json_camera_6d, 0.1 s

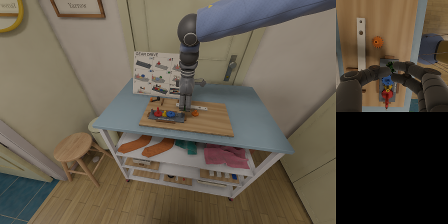R 89 -24 665, 2 77 64, -16 64 -76, 1, tips 0 -14 158, 15 11 160, -15 8 159. Base. Camera 526, 0 -75 -66
{"arm": {"position": [0.089, -0.024, 0.665], "rotation": [0.987, 0.085, -0.137, -0.160, 0.636, -0.755], "gripper": 0.001, "thumb": [0.000, -0.014, 0.158], "index": [0.015, 0.011, 0.160], "middle": [-0.015, 0.008, 0.159]}, "base": [0.000, 0.000, 0.000]}

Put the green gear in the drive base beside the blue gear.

{"arm": {"position": [0.058, -0.022, 0.685], "rotation": [0.983, 0.100, -0.152, -0.181, 0.636, -0.750], "gripper": 0.000, "thumb": [0.000, -0.013, 0.157], "index": [0.015, 0.008, 0.159], "middle": [-0.015, 0.008, 0.159]}, "base": [0.000, 0.000, 0.000]}
